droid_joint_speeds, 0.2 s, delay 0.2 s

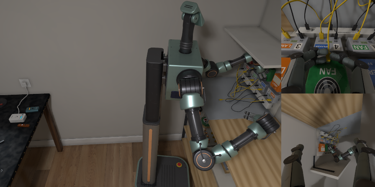R joints 11 41 122 86 -80 -127, 475 -177 286, 30 76 -58, -93 36 0, 126, tips 0 -75 146, 12 74 147, -12 74 147. L joints 39 18 79 13 -91 -87, 686 377 199, 46 7 -89, -13 99 1, 4, tips 0 12 129, 12 -7 130, -12 -11 131. Torso joints 799. Base. Camera -70 -1085 1096, -9 79 -60, 99 11 0

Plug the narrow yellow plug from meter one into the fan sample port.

[0.00, 0.01, 0.00, 0.01, 0.01, 0.00, 0.00, 0.000, 0.000, 0.000, 0.000, 0.000, 0.000, 0.000, 0.000, 0.000, 0.03, 0.01, -0.02, 0.00, -0.01, -0.01, 1.00, 0.000, 0.000, 0.000, 0.000, 0.000, 0.000, 0.000, 0.000, 0.000, 0.000, 0.000, 0.000, 0.00]
